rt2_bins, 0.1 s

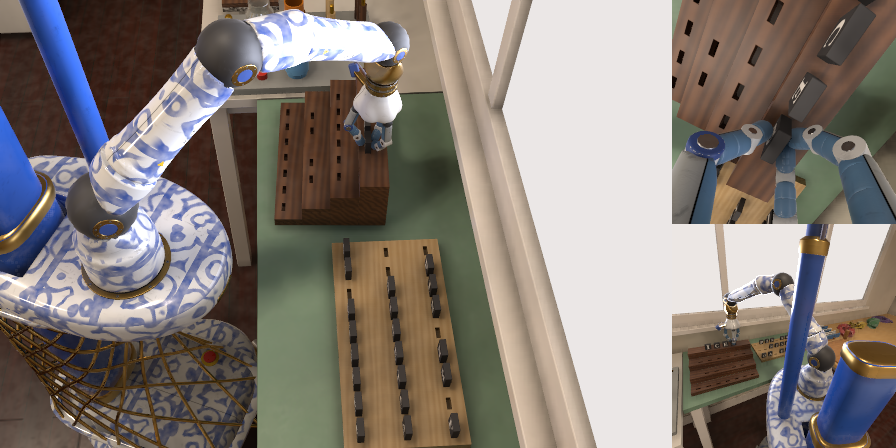R 394 409 156, -7 1 -100, 94 33 -6, 11, tips 0 -20 147, 8 7 144, -8 7 145. Base. Camera 638 -535 1218, -19 55 -81, 94 33 1

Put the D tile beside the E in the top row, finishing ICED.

0 128 128 134 128 128 128 220 128 126 128 131 129 128 125 130 128 128 128 128
